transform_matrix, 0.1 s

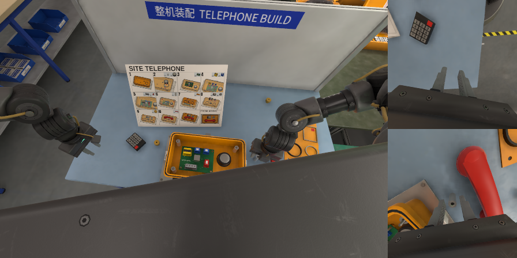R 280 -326 842, 0 0 -100, -53 -85 -1, 34. L 401 341 932, 0 0 -100, -83 55 0, 28. Base. Camera 112 -10 1559, 44 -8 -89, -17 -99 0
right matrix: 0.849 -0.529 0.004 0.280 -0.529 -0.849 0.004 -0.326 0.002 -0.006 -1.000 0.842; gripper: 0.034
left matrix: -0.554 -0.832 0.000 0.401 -0.832 0.554 0.001 0.341 -0.001 0.001 -1.000 0.932; gripper: 0.028
base: 0.000 0.000 0.000

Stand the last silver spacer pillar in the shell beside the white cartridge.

right matrix: 0.849 -0.529 0.003 0.280 -0.529 -0.849 -0.005 -0.326 0.005 0.003 -1.000 0.842; gripper: 0.008
left matrix: -0.554 -0.832 0.000 0.402 -0.832 0.554 0.001 0.341 -0.001 0.001 -1.000 0.932
